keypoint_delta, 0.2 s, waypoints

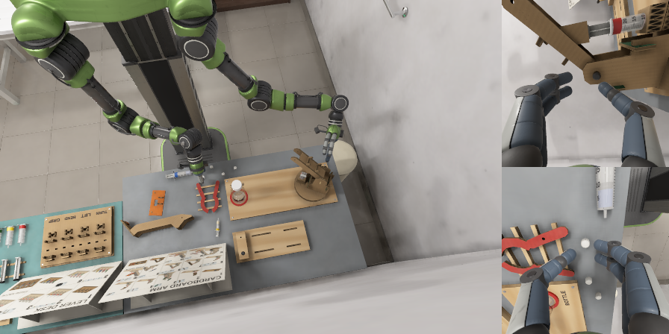R -245 1247 457, 0 100 0, -17 0 99, 26, tips 0 -22 145, 12 21 146, -12 21 147. L 311 1117 493, -32 -4 -95, 23 97 -11, 38, tips 0 28 146, 12 -27 147, -12 -27 147. Base. Camera 2096, -1 93 37, 100 1 0

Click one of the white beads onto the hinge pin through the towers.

R500526496501500505503499496t500500500i500500500m500500500 L500500500499496500501504499t500499500i500500500m500500500
